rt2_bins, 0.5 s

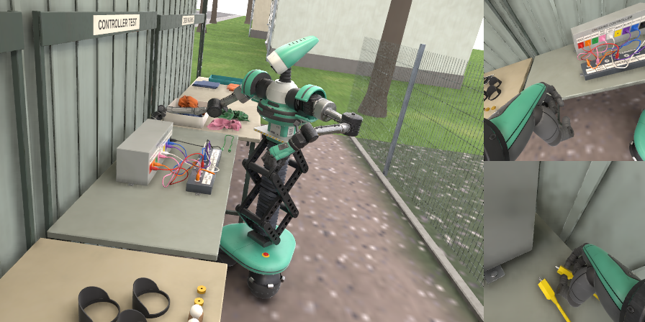R 519 -594 816, 8 26 -96, 96 -29 0, 3, tips 18 34 106, 18 59 107, 6 45 63, -10 43 56, -22 42 51. L 487 406 1041, -16 -25 -95, -86 51 1, 12, tips 17 -28 106, 17 -66 108, 7 -44 74, -9 -40 66, -21 -39 60. Base. Camera 1682 1397 1646, -66 -65 -36, -73 67 13

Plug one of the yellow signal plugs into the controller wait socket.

0 122 132 163 128 128 121 255 128 128 128 128 128 128 128 128 128 128 128 128 128 128 128 128 128 128 128 128 128 223 128 128 128 128 128 128 128 128 128 128 128 128 128 128 128 128 128 128
